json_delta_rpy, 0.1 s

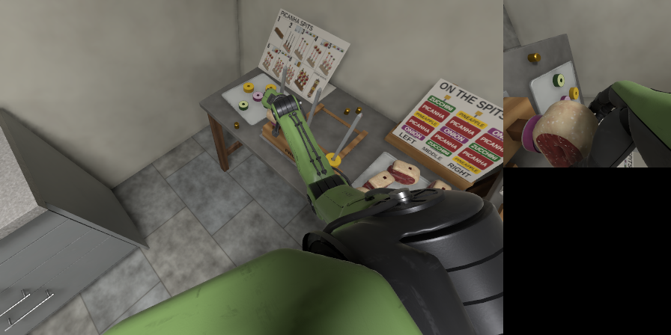R 648 -375 209, 29 -64 -71, 91 41 0, 70, tips 15 4 125, 21 90 125, 4 89 125, -12 90 121. Base. Camera 111 -27 834, 46 -20 -87, -40 -92 0

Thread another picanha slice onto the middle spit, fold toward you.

{"arm": {"position": {"x": 0.6, "y": 0.1, "z": 9.4}, "rotation": {"roll": 0.1, "pitch": 0.2, "yaw": -0.2}, "grip": 0.74}}
